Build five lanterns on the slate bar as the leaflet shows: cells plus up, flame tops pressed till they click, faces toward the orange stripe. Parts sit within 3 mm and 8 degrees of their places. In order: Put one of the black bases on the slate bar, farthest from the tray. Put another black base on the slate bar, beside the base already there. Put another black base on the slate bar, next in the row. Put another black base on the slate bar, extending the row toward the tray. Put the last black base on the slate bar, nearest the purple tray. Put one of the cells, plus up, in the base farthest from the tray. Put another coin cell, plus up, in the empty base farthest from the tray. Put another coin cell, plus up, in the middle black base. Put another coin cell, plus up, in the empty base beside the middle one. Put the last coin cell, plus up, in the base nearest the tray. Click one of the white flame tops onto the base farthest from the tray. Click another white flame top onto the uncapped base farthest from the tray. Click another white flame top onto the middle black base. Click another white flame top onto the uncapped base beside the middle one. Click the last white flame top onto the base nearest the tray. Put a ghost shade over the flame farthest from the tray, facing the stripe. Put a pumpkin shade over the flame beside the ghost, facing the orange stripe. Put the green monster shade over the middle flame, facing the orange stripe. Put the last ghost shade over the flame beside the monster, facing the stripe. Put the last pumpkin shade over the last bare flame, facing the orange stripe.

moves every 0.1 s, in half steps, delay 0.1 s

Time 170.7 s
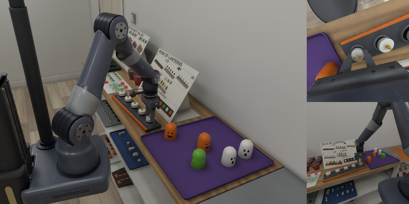C529 R500678521501600500455500589037e464557477

R498500496
R499498498
hold
hold
R499498498500500500510
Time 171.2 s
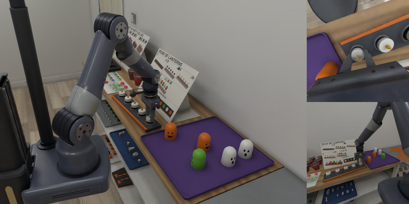C529 R500678521501600500455500589037e464557477

hold
hold
hold
hold
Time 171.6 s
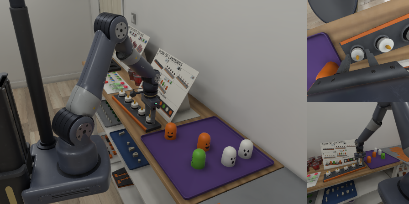C529 R500678521501600500455501589047e464557477

hold
R498482496
R502464495
R517444489
R537434480
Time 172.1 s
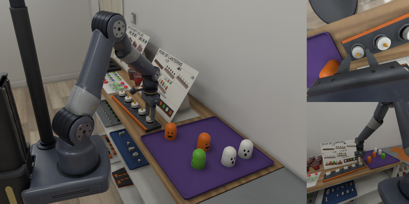C529 R500673520501600500455501589047e463555475

R560442468500498500500
R582456458501498497500
R592474451501498497500
R593486448501498497525
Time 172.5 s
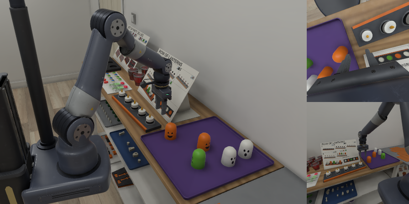C529 R517661512502600501454500589047e466553466

R595494449501498497500
R597496448500498496500
R595500449500498496500
R595500449502498495500
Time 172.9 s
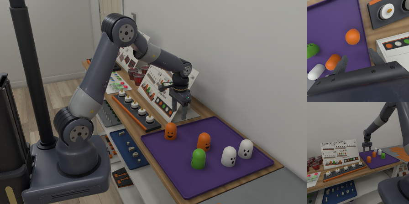C529 R535660502504600501453501588071e473555464

R595498449
R595498449501500497500
R593500450502498495500
R595500449
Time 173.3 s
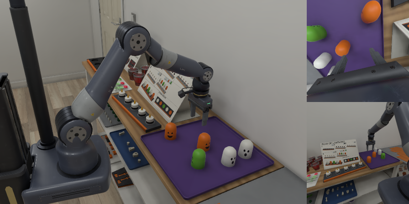C529 R556660491505600502452501588072e484561460

R595500449502498495500
R595502449
R595504449501498497500
R593506453503498496500
